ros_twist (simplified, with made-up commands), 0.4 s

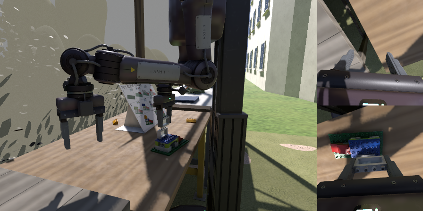R 157 11 869, 1 0 -100, 49 87 1, 63. L 373 340 911, 0 1 -100, -77 -64 -1, 75. Base. Camera 147 837 1106, 4 -98 -19, -100 -4 -1

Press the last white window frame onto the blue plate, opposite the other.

right_twist: {linear: {x: -0.070, y: 0.002, z: -0.021}, angular: {x: 0.00, y: 0.00, z: -0.06}}
right_gripper: {position: 0.053}
left_twist: {linear: {x: 0.000, y: 0.000, z: 0.000}, angular: {x: 0.00, y: 0.00, z: 0.00}}
left_gripper: {position: 0.075}
cmd_vel: {linear: {x: 0.000, y: 0.000}, angular: {z: 0.000}}
